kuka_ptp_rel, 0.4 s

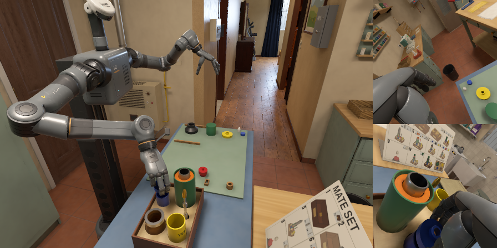R joints -25 79 -6 127 24 -77 103, 420 -481 137, 2 -2 -100, 50 -87 2, 48, tips 16 10 124, 26 74 125, 6 74 124, -13 42 57. L joints 42 60 -21 125 53 -96 51, 567 215 377, 0 0 -100, -100 0 0, 96, tips 17 13 122, 29 -106 123, 6 -107 125, -18 -107 121. Torso joints 801. Base. Camera 589 -1009 663, -12 88 -46, 99 11 -4

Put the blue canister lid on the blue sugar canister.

R: PTP_REL {A1 2.32, A2 -1.84, A3 -5.27, A4 -2.54, A5 -4.55, A6 1.51, A7 1.43}
R: GRIP(32.8)
L: PTP_REL {A1 -0.01, A2 0.01, A3 0.02, A4 0.09, A5 0.00, A6 -0.05, A7 0.05}
